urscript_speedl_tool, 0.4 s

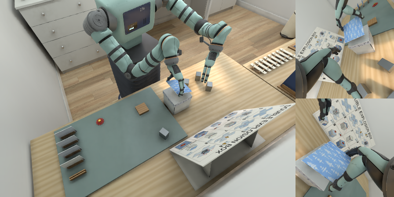R 93 572 487, -18 97 -14, 49 -3 -87, 81, tips 13 -16 101, 18 94 102, 3 93 104. L 264 581 584, 0 100 1, 36 -1 93, 81, tips 13 31 89, 18 -110 89, 3 -111 91. Base. Camera 740, -5 80 60, 100 7 0

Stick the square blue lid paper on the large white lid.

speedl(in_tool([0.008, -0.001, 0.067, -0.01, 0.16, 0.02]), a=5) # right
rq_move(0) # right
set_thumb([0.000, 0.000, 0.000]) # right
set_index([0.000, 0.000, 0.000]) # right
set_middle([0.000, 0.000, 0.000]) # right
speedl(in_tool([0.000, 0.000, 0.000, 0.00, 0.00, 0.00]), a=5) # left
rq_move(0) # left
set_thumb([0.000, 0.000, 0.000]) # left
set_index([0.000, 0.000, 0.000]) # left
set_middle([0.000, 0.000, 0.000]) # left
set_base([0.000, 0.000, 0.000])
